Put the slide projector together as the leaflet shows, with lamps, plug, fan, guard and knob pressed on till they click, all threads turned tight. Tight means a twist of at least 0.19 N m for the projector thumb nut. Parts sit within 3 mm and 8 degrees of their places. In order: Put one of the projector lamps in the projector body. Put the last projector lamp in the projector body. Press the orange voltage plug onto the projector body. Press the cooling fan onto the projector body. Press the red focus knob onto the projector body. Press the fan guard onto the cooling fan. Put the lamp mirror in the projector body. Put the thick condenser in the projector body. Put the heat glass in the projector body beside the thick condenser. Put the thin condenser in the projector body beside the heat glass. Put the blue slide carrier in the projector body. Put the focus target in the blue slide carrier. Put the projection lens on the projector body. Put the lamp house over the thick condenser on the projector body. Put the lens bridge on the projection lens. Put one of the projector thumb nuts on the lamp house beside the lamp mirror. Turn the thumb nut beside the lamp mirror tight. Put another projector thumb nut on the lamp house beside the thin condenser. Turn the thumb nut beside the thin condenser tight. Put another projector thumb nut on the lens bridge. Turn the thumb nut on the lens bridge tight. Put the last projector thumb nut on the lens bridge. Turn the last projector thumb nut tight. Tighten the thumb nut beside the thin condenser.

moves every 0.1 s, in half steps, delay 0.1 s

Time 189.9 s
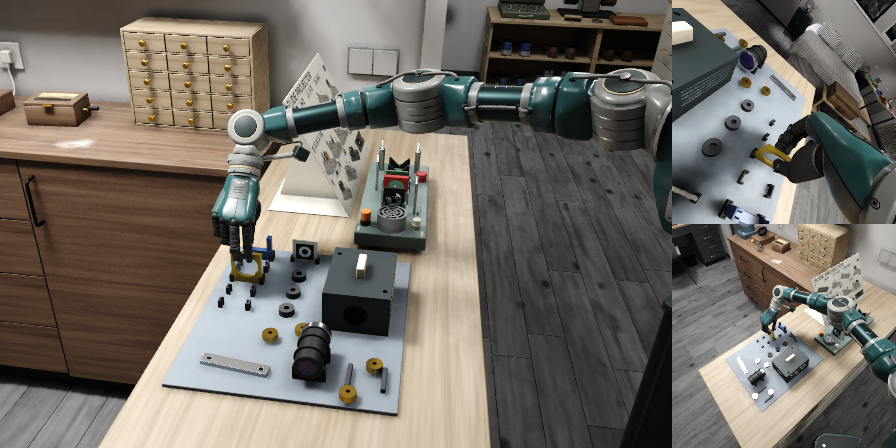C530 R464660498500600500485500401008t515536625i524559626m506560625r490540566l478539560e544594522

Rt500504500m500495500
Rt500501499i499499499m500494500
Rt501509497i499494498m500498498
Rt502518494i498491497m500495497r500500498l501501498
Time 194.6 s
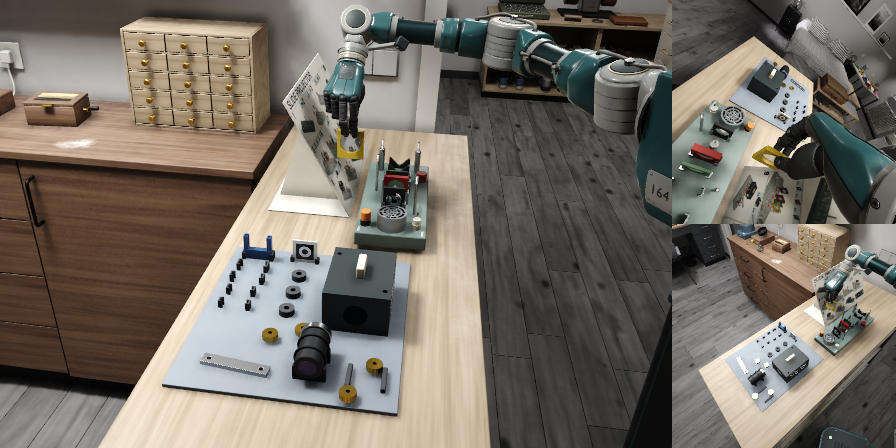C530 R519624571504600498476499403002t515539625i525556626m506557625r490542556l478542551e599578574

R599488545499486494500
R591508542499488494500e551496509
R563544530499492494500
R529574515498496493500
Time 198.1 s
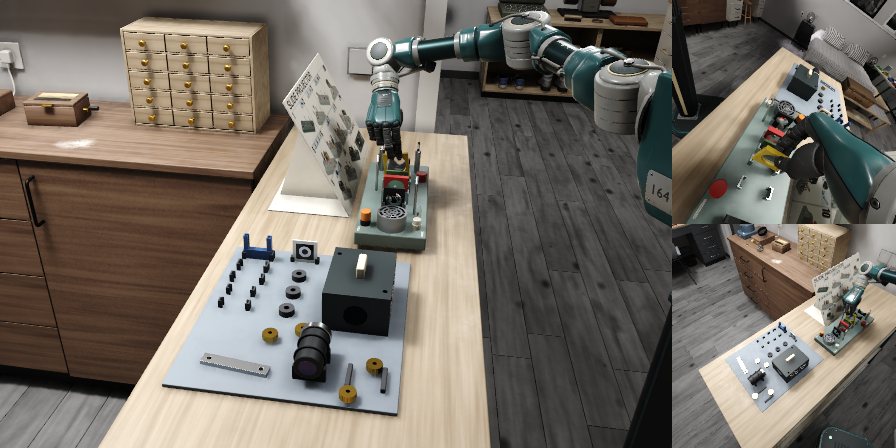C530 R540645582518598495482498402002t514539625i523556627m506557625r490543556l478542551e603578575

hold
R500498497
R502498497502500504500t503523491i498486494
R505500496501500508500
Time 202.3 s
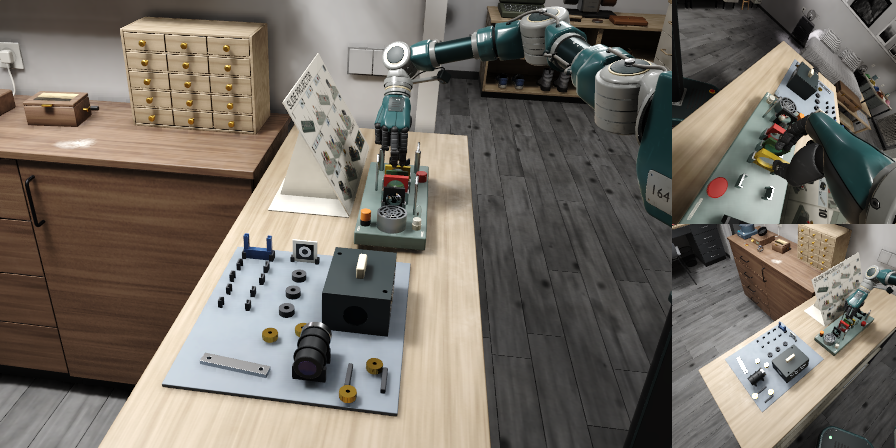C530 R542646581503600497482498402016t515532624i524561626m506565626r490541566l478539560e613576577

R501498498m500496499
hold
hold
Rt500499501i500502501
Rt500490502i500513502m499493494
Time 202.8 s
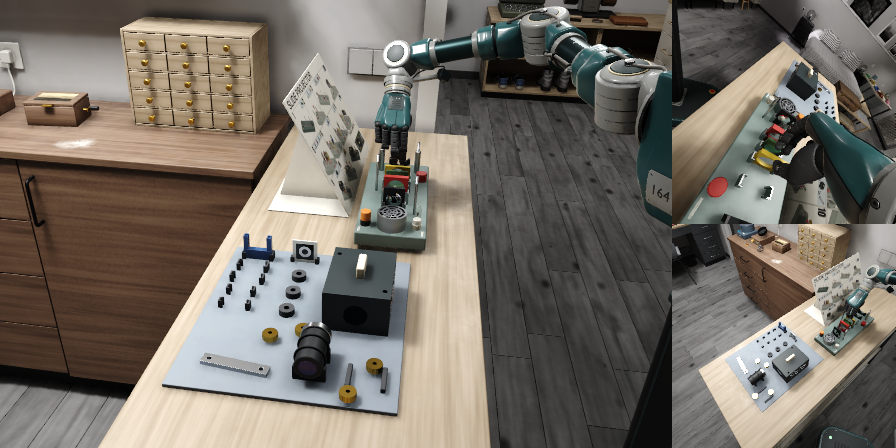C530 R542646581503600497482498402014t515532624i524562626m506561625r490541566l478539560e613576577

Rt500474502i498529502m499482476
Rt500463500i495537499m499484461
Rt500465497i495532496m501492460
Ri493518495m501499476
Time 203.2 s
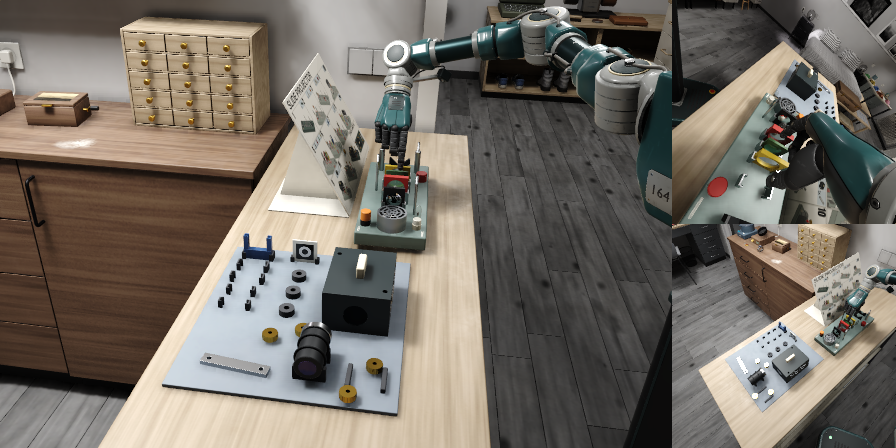C530 R542646581503600497482498402064t515494625i519602625m506544583r490541566l478539560e613576577

Rm501499489
Rm500500494
hold
R501488496t500505501i500495500
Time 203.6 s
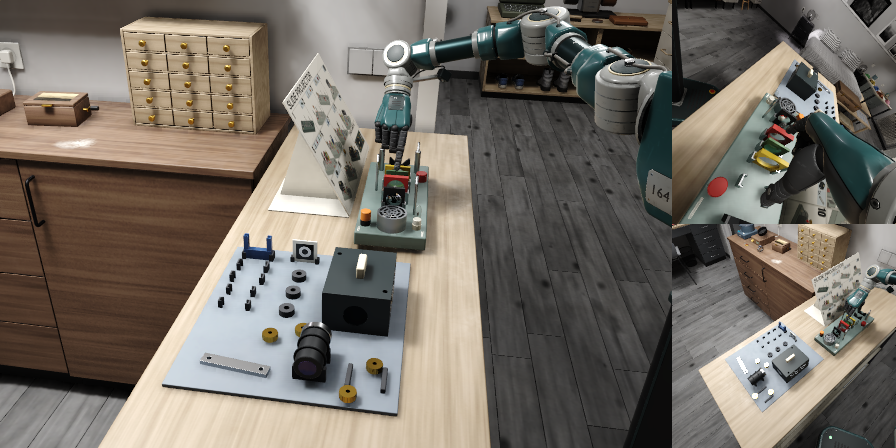C530 R542646581503600497482498402069t515488623i515602625m506544574r490541566l478539560e613576577

R498470493500502500500t500511501i500489500
R487456485500510500500t500513501i500490500
R469452469500520500500t500513500
R446464451502532501500t500503500i500503499
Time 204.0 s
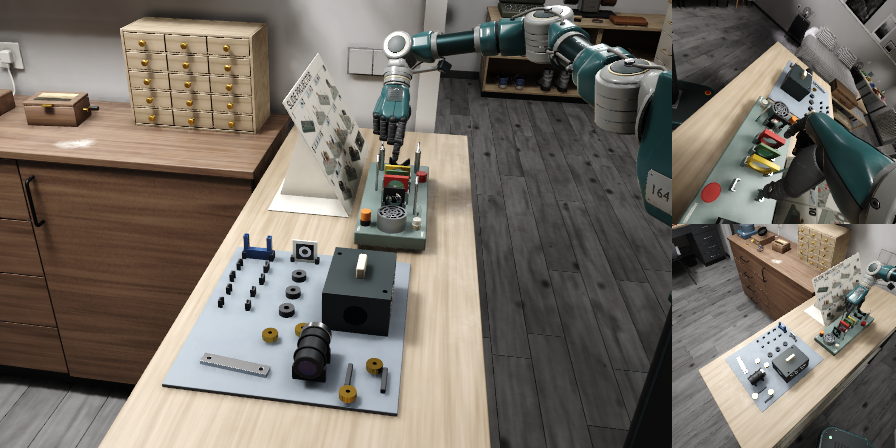C530 R539639578503600497474498403050t515502624i515590626m506544574r490541566l478539560e615575577

R431484439502542501500t500510500i500493500m500500499r500500499l501500499
R423498433502546501500t500502500i500498500m500499500r500499500l501500500
R421504429502546501500t500511500i500490500m500500499r500500499l501500499
R421506429500548503500t500499500i500501500m500500501r500500501l500500501
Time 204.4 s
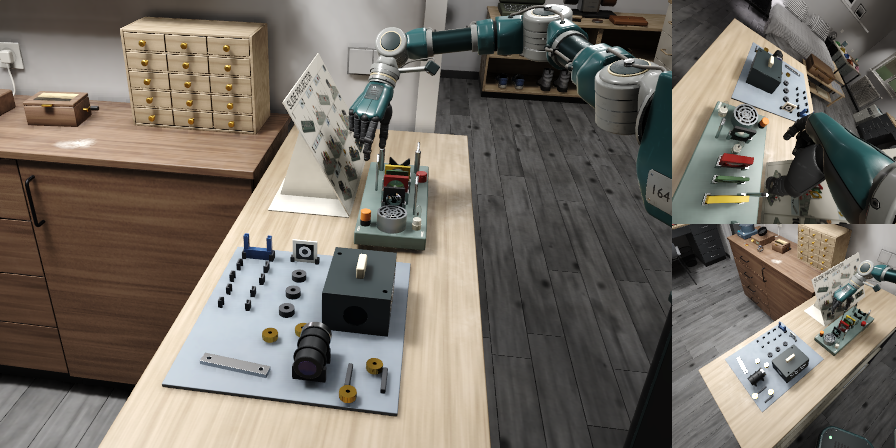C530 R521637563502600499442500419039t515510624i515585626m506544573r490540566l479539559e611575577

R421508429500548503500
R422510430502548501500
R421510429502548501500
R421512429500548503500
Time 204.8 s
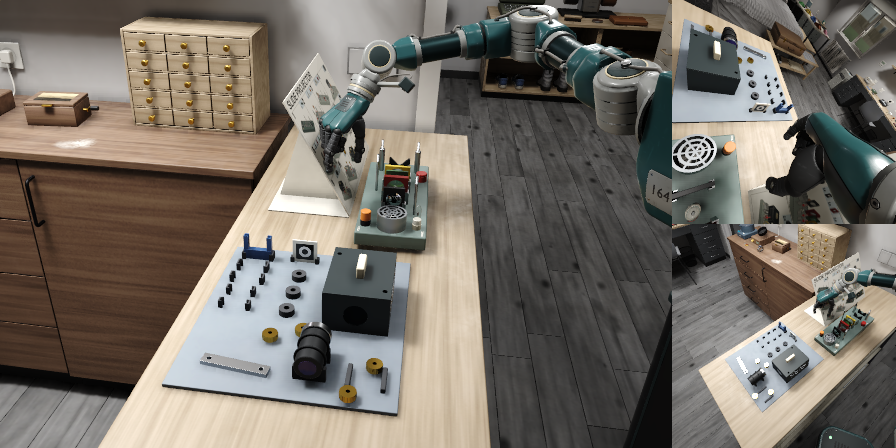C530 R506640551501600499420501441044t515507625i515587626m506544574r490540567l478539560e603575575

R421514429500548503500l500500499
R423516429502548501500
R423516429502548501500
R422518430502548501500
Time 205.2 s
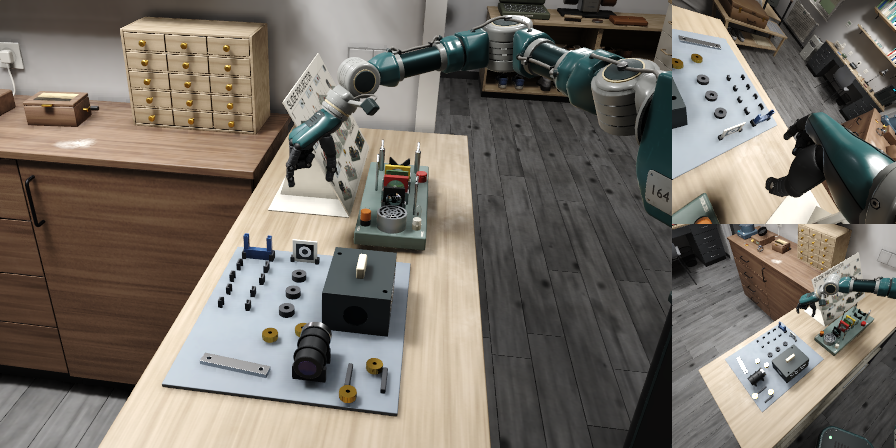C530 R488643536501600500404501472044t515507625i515587626m506544574r490540567l478539559e588582571

R422518430502548501500
R426520436502546501500e413536446
R432522441500542503500
R448528453502532501500
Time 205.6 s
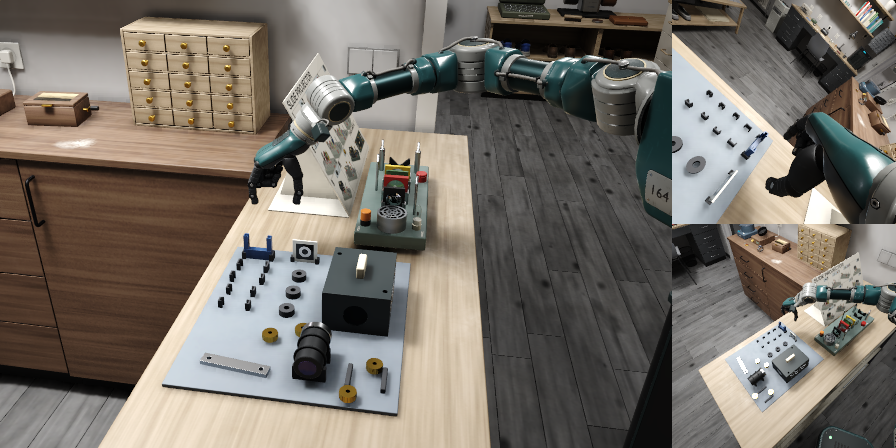C530 R472648523500600499400500505044t515507625i515587626m506544574r490540567l478539559e571590560

R470538470502520501500
R487536487502510501500
R498526496
R503516500
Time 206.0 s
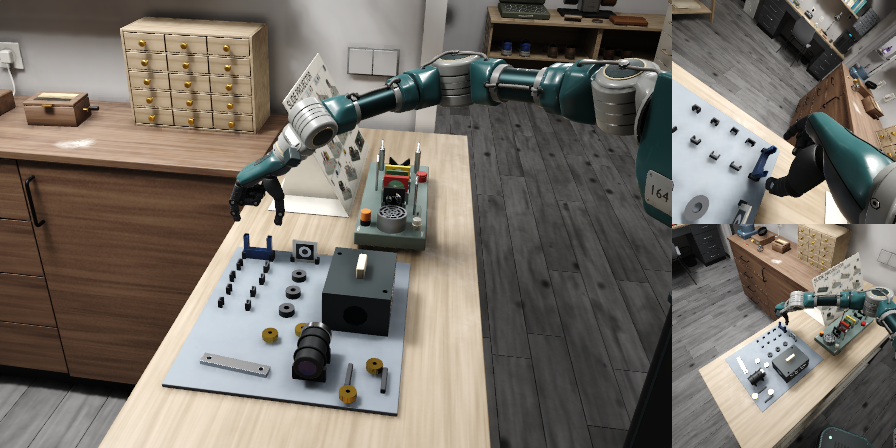C530 R467655519500600500401500515044t515507625i515587626m506544574r490540567l478539559e565593555

hold
hold
R502500497
hold
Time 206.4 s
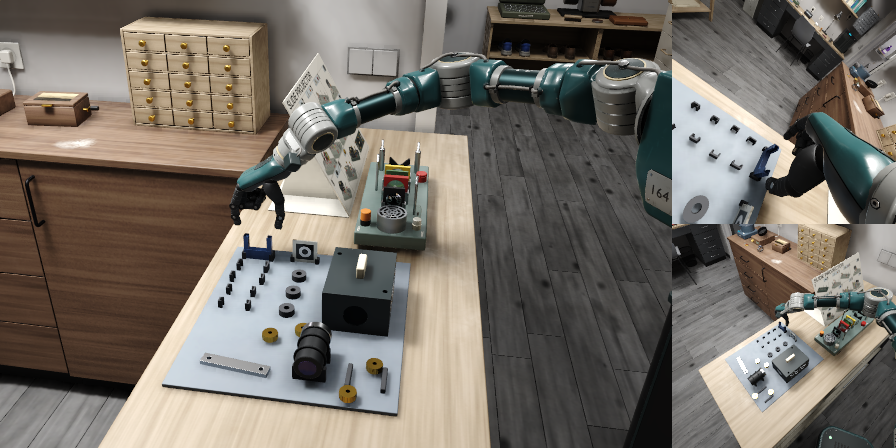C530 R467656519500600500401500515044t515507625i515587626m506544574r490540567l478539559e565594554

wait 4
R506496499
hold
hold
hold
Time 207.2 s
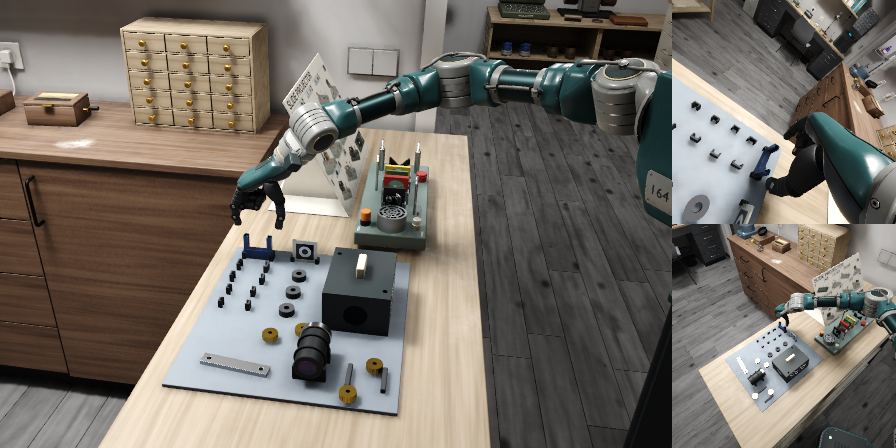C530 R468656519500600500401500515044t515507625i515587626m506544574r490540567l478539559e565594555

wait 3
R502512497500502500500
R501524496
R501530496
R502528497
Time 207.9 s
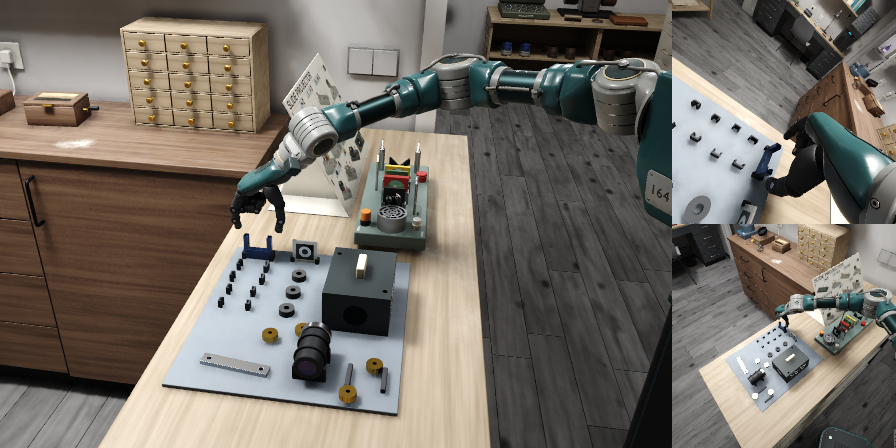C530 R467659519500600500401500515044t515507625i515587626m506544574r490540567l478539559e564595554

R501520498
R503512500
R504506498
hold
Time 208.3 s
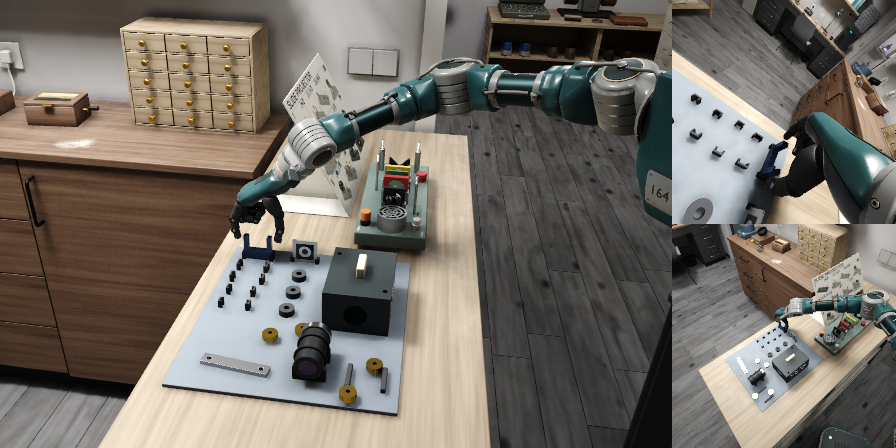C530 R467664519500600500401500515044t515507625i515587626m506544574r490540567l478539559e564597553

hold
Rt500502500i500498500
Rt500504500i500496500
Ri500496500
Rt500504500i500496500
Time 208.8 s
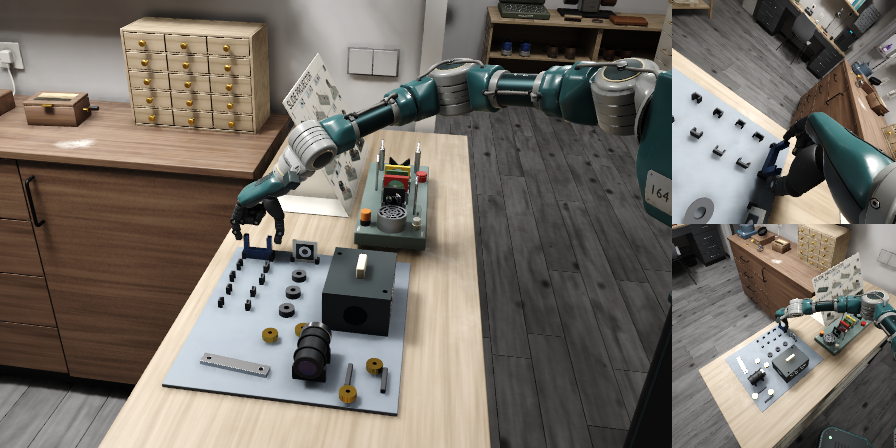C530 R467664519500600500401500515040t515509625i515584626m506544574r490540567l478539559e564597553

Rt500503500i500496500
Rt500503500i500495500
Rt500503500i500495500
Rt500503500i500500499
Rt500504500i500496500m500500499r500500499
Rt501509499i501490499m500500497r500500497l501500498
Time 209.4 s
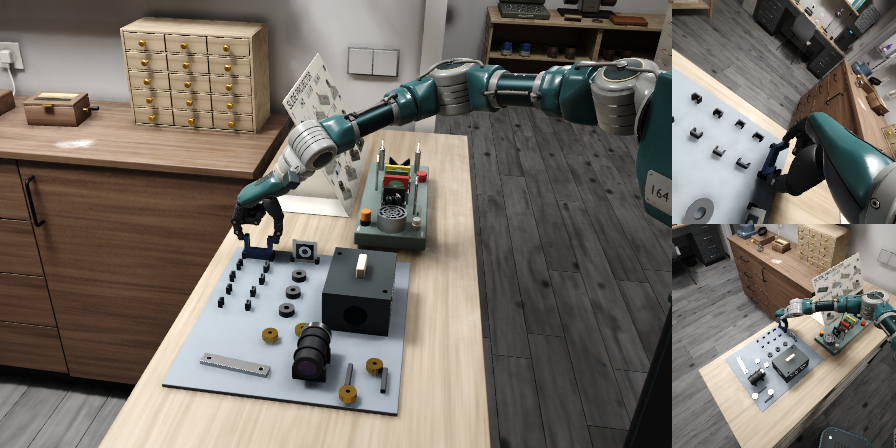C530 R467664519500600500401500515035t515513625i515581625m506544574r490540566l478539559e564597553

Rt501513498i501484498
Rm500500497r500500497l501501497
Rt501515498i502484498m500500497r500500497
Ri502485498m500500497l501501498
Rm500500497r500500497l500500498
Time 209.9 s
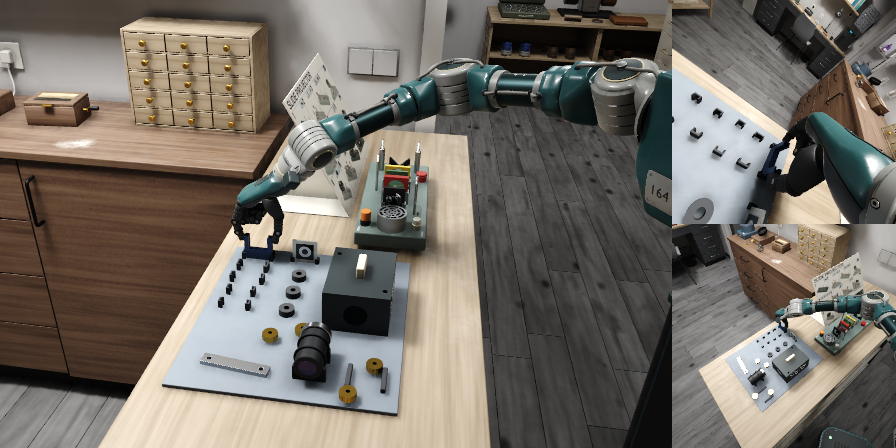C530 R467664519500600500401500515033t515513624i515579625m506544570r490540562l479540556e564597553

R503496500i501485498m500500497l500500498
R503482500
R504464498m501500497r500501497l500501498
R506444499
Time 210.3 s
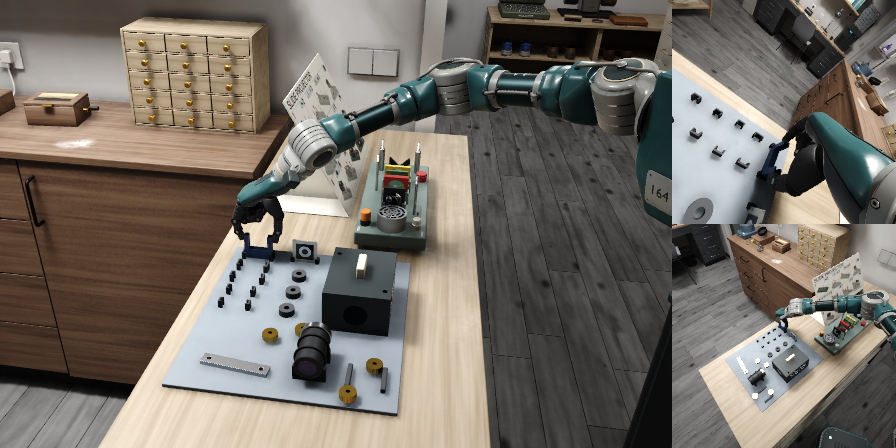C530 R467660519500600500401500516033t515513624i515579625m506544566r490540560l479540554e564596554

R511428506m500500497r500501497l500501498
R531422526
R553430546
R571446565m500501499r500501499l500501499
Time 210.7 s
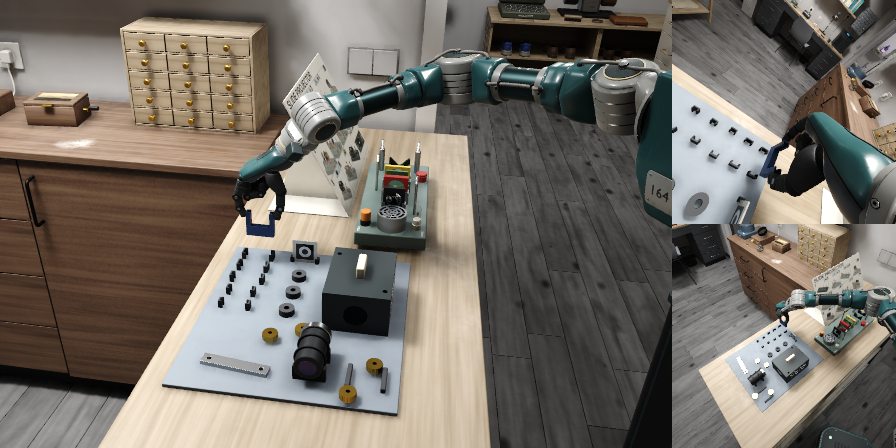C530 R473646524499600500401499516033t515513624i515579625m506544563r490541557l478541552e571590560

R579462571
R583472573
R581472572
R583472573500498500500
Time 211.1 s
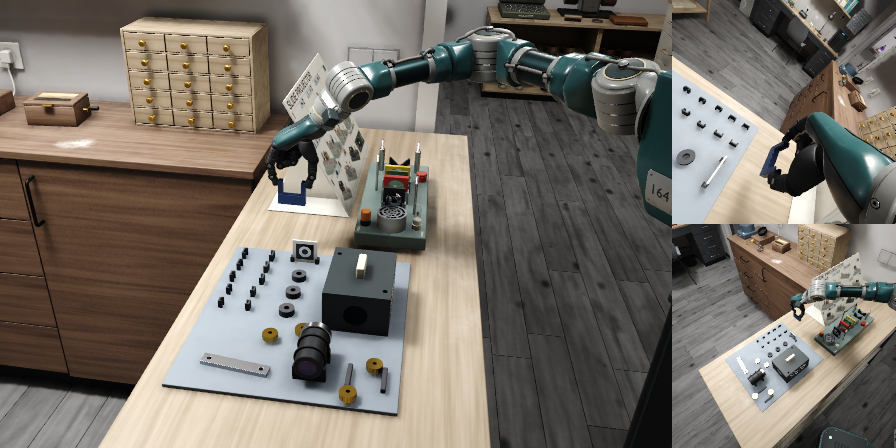C530 R490638540499600500401499516034t515513624i515579625m506545563r490542556l478542551e589580571

R584474574500498503500e600460531
R584476574
R584476574499500504500
R583476576
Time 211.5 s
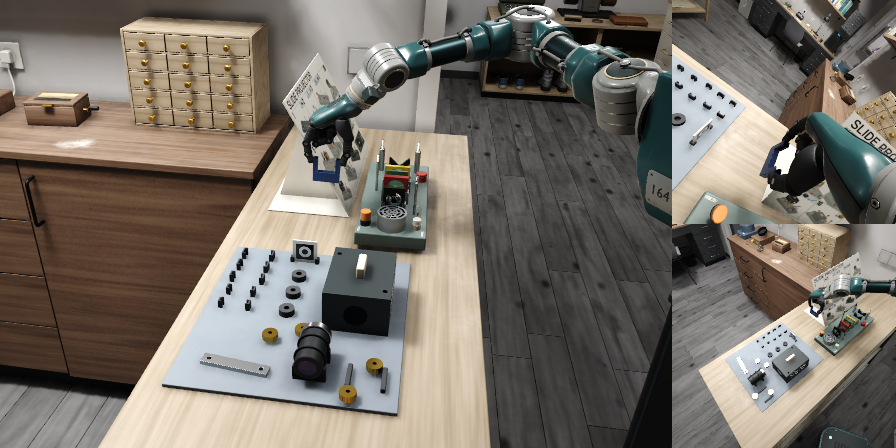C530 R507633556496600500401496515034t515513624i515579625m506545563r490542556l478542551e611572576

R584476574500500503500
R583478573500500503500e595474494
R583480573499500504500e593486490
R581480575499500504500e588494487
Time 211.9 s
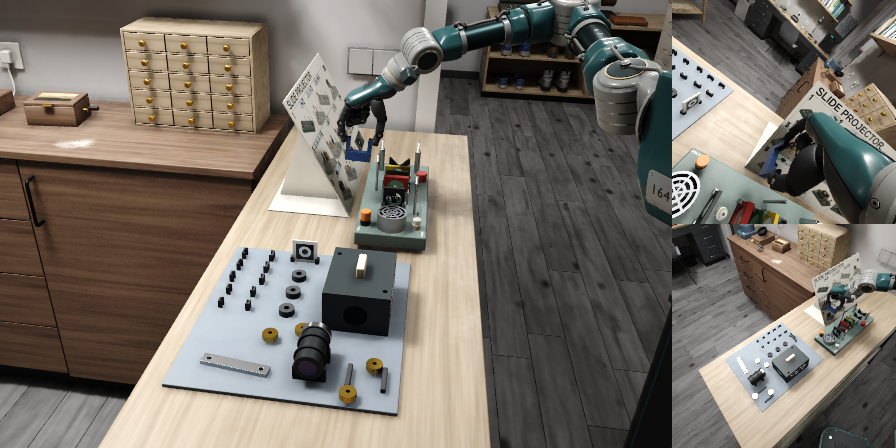C530 R522629570494600501401494514034t515513624i515579625m506545563r490542556l478542551e633565575

R583482576500500503500e585506484
R581492575500498503500e575518484
R576508568500498503500e565524484
R552542547502500504500e536532492
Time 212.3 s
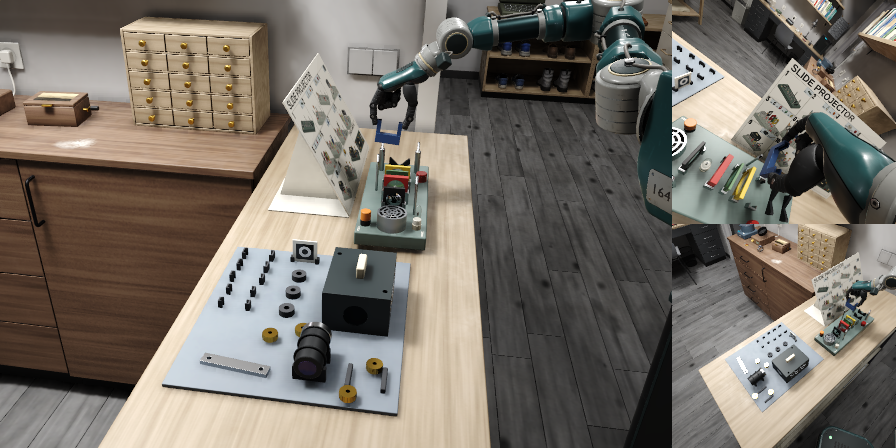C530 R540626586491600500401491514034t515513624i515579625m506545563r490542556l478542551e650568571

R527574523
R508578506500500503500
R500564500500500503500
R500542497
